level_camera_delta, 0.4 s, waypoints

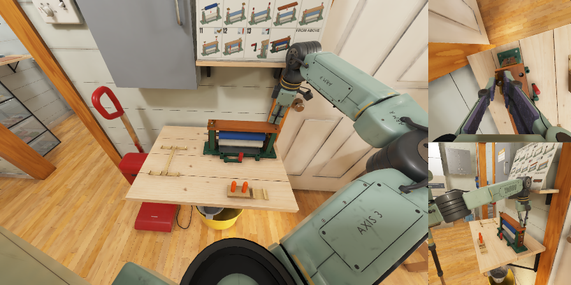R 263 348 520, 1 99 14, -35 13 -93, 15. Base. Head 21 43. Camera 539, 0 69 73, 100 0 0

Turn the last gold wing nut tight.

R500499500500572510498 B500500500 E499499
